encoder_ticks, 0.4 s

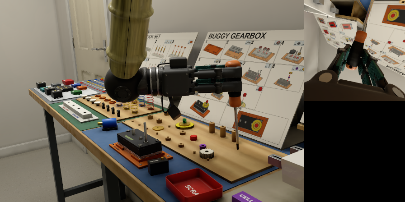R joints 116 7 23 106 -128 -101 157, 815 -256 173, 62 -78 -1, 78 62 0, 32. Torso joints 709. Camera 213 -557 291, 73 64 -24, 65 -76 -6
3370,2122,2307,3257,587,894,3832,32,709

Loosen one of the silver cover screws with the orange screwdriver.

3359,2119,2304,3249,586,895,3838,15,709
